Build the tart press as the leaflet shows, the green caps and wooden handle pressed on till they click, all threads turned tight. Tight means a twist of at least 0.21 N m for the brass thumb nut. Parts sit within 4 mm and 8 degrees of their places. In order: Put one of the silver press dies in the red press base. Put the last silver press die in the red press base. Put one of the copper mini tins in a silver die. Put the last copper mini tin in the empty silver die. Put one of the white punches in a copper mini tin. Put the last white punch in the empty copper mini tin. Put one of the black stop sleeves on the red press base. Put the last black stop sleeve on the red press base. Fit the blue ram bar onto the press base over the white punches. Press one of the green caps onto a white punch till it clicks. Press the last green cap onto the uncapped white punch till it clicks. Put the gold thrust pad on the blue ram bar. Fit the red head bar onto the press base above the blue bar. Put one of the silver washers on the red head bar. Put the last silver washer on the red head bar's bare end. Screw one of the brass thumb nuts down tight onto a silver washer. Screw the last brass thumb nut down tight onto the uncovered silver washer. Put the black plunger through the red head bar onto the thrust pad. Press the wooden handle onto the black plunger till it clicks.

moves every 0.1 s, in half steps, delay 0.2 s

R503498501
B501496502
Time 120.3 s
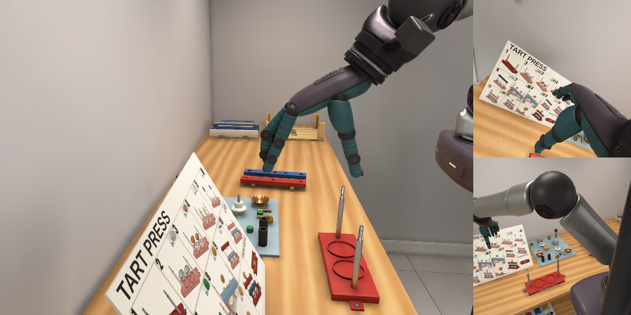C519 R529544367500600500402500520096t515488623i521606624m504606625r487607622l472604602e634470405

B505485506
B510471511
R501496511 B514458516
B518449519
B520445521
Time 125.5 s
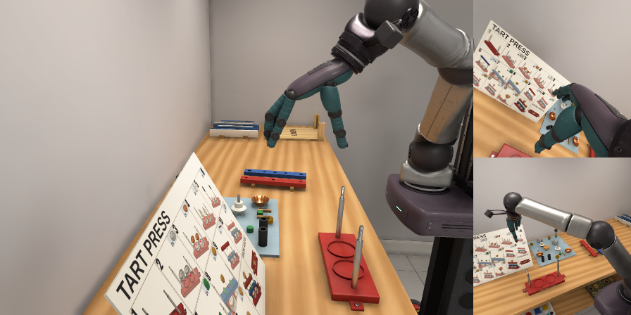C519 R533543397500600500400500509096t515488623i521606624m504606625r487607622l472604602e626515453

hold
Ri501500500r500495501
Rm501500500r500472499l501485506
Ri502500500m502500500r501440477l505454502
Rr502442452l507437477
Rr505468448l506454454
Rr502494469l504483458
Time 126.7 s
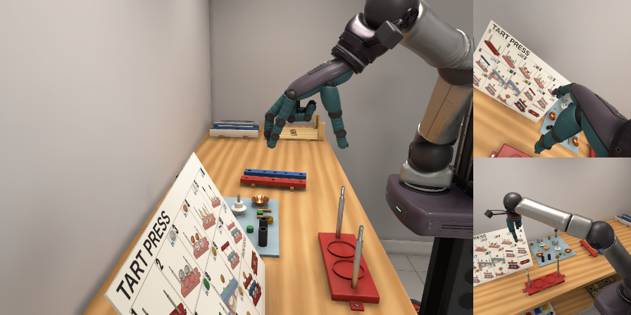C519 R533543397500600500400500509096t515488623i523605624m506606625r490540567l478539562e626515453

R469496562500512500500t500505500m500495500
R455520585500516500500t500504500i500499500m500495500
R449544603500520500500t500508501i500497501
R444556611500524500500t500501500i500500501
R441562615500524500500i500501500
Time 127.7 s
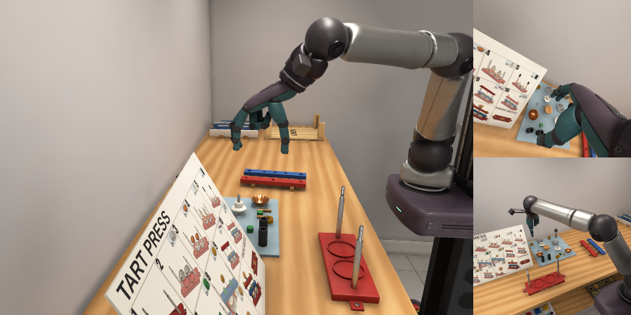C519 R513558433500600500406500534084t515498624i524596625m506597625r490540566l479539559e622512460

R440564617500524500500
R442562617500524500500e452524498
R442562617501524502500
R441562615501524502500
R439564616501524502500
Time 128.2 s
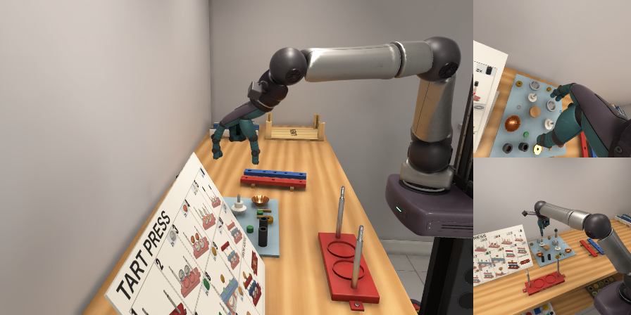C519 R502570454501600500412501548084t515498624i524596625m506597625r490540566l479539559e615514461

R441564615500524500500
R442562612500522500500
R449562603498520501500
R457562586499518503500
R468560565499514503500
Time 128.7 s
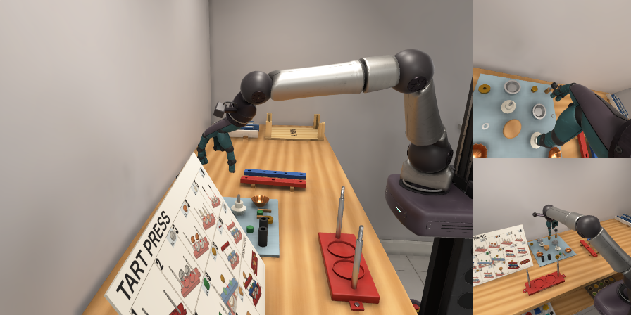C519 R488584479501600500422500563084t515498624i524596625m506597625r490540566l479539559e600522463

R480554541
R490542523
R497526510500502500500
hold
hold
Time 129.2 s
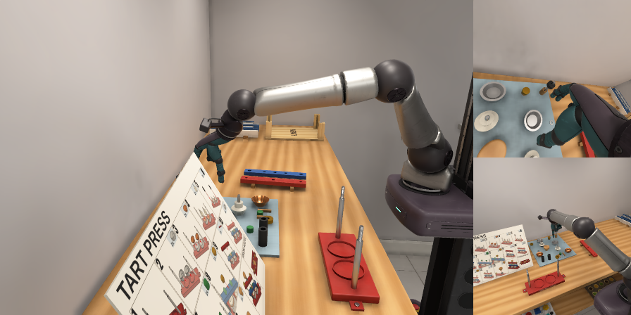C519 R483594487500600500426500567084t515498624i524596625m506597625r490540566l479539559e594526464

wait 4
R503496503
hold
hold
R503496503
hold
hold
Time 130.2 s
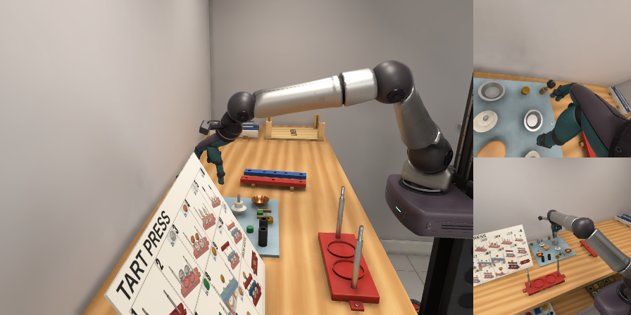C519 R483595488500600500426500568084t515498624i524596625m506597625r490540566l479539559e593527464

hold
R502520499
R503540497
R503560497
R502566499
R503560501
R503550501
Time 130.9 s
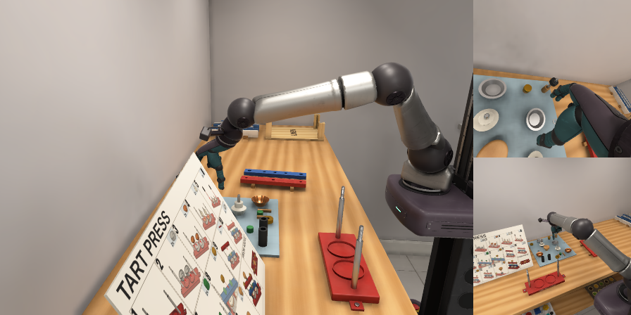C519 R484601487500600500426500568084t515498624i524596625m506597625r490540566l479539559e592529463

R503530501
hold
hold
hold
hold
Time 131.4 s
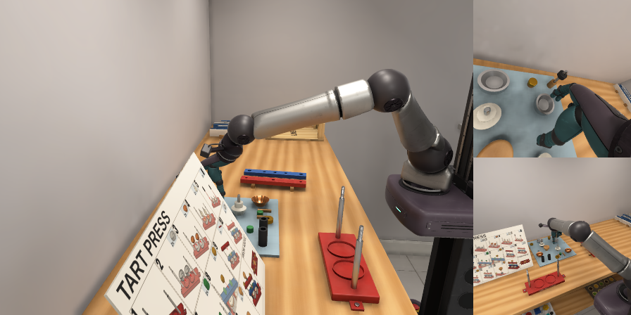C519 R484610487500600500426500568084t515498624i524596625m506597625r490540566l479539559e591531462

R501476502500502500500
R497452503501506502500
R492428507500516504500
R486420512498526505500
R478424515496536506500
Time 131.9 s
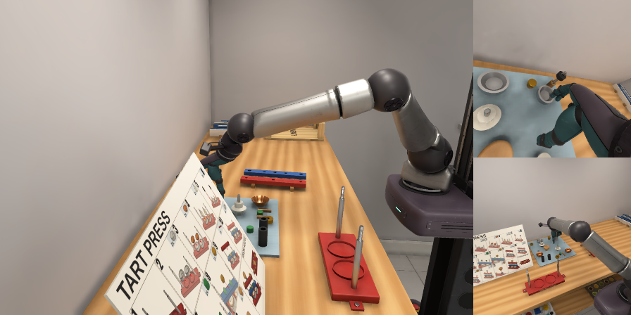C519 R483607487500600500427500569084t515498624i524596625m506597625r490540566l479539559e591531462

R475436519495542509500
R473450519495546509500
R473462519495546509500
R473478519495546509500
R473498519495546509500
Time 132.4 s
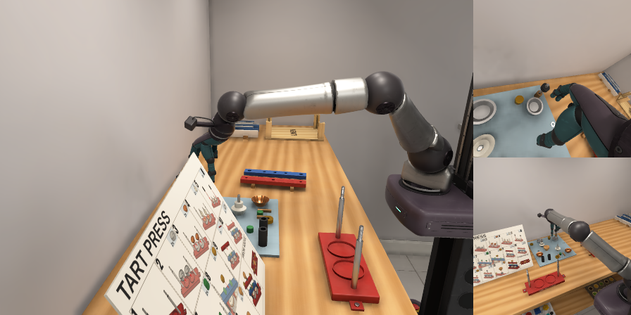C519 R479593490495600498446499584084t515498624i524596625m506597625r490540566l479539559e587534463

R475532519495544509500
R479562517497538508500
R486582512498528505500
R492584507497518503500
R497574503499510503500
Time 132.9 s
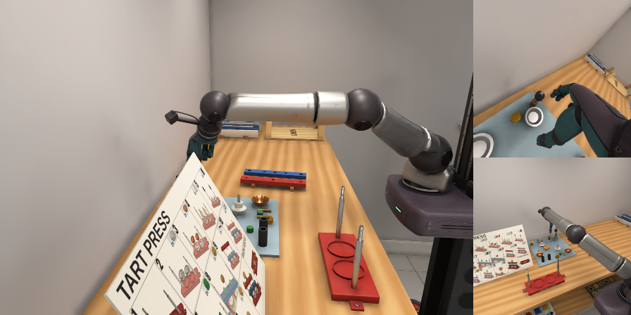C519 R473595493488599498475499597084t515498624i524596625m506597625r490540566l479539559e578545467

R500558504
R501536502
hold
hold
hold
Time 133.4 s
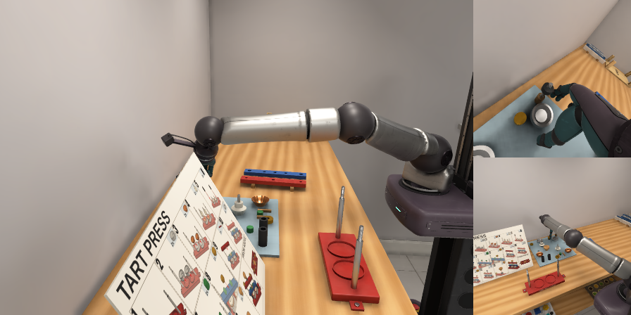C519 R471609494486599498483500599084t515498624i524596625m506597625r490540566l479539559e574552466

hold
R500498504500506500500
R498498505500510500500
R496498506500516500500
R494498507500518500500
R496496506498516501500
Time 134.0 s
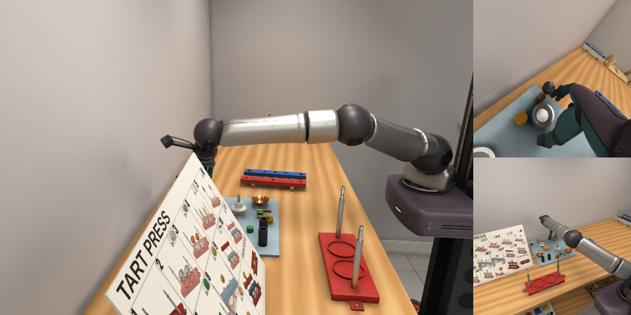C519 R471610494486599499486499599084t515498624i524596625m506597625r490540566l479539559e573554467

R498498505500512500500
hold
R501498502500504500500
hold
hold
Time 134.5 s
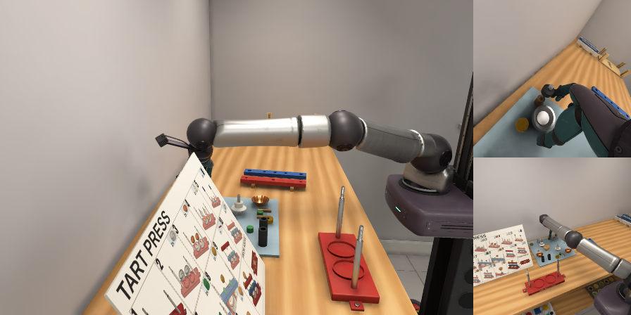C519 R470610495486599500495499600084t515498624i524596625m506597625r490540566l479539559e570558471

hold
hold
R503514501t500513500i500488500m501488500
R503528501
R503536501t500512500i500489500m500488500
R503532501t500511500i500489500m500489500
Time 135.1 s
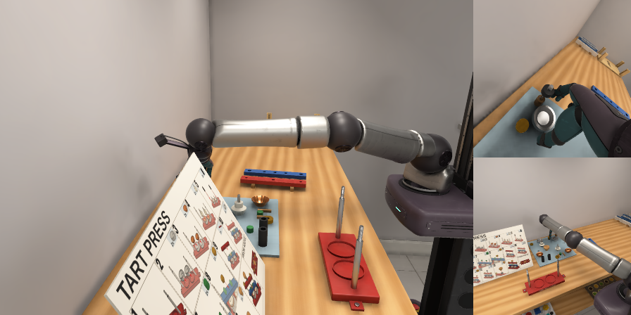C519 R469610495486599500496500600078t515500624i524593626m506594625r490540566l479539559e569558471

R503522503t500504500i500498500m500498500
Rt500498500i500497500m500496500
Rt500504500
Rt501511499i499493499m500494499r500500498l500500498
Rt501519497i499492499m500493498r500500497
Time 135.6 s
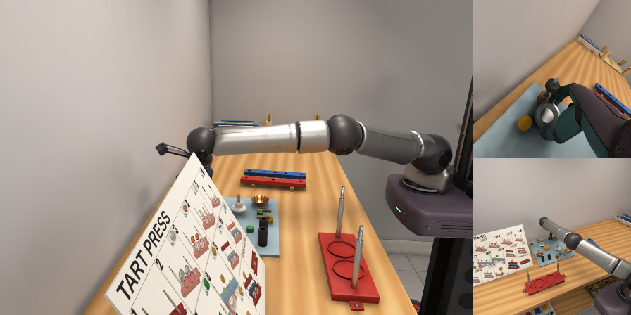C519 R469616495486599500496500600054t515511624i524581626m506580626r490540566l479539559e569560470

Ri499492499r500500497l500500497
Rt501519497i499490499m500491498r500500497
Rr500500497l501500498
Rr500500497l501501498e496492512
Re495486519
